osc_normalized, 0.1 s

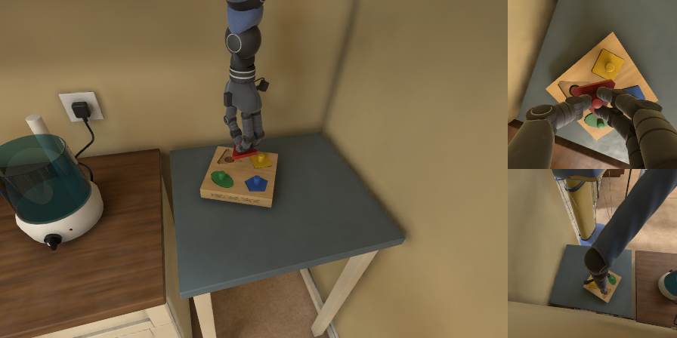R 475 -775 115, 0 1 -100, -67 74 1, 4, tips 0 -11 176, 15 16 178, -15 14 177. Base. Camera 431 -177 551, 1 -75 -67, -100 -5 5

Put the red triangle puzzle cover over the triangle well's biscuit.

[0.076, -0.051, -0.062, 0.001, 0.001, -0.094, 1.00, 0.000, 0.000, 0.000, 0.000, 0.000, 0.000, 0.000, 0.000, 0.000, 0.000, 0.000, 0.000]
